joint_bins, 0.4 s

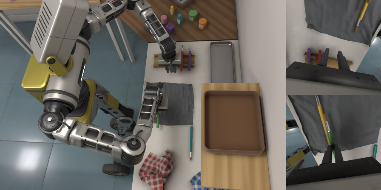R joints 77 15 -106 98 74 -73 -3, 370 -10 53, 1 0 -100, 100 0 1, 10. L joints 79 50 -102 103 78 -71 -35, 424 226 71, 1 0 -100, -100 0 -1, 28. Torso joints 445. Base. Camera 549 -502 1222, -20 44 -88, 98 10 -17

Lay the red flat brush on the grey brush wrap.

122 98 132 101 129 125 130 20 130 142 127 91 145 136 74 74 128 128 128 128
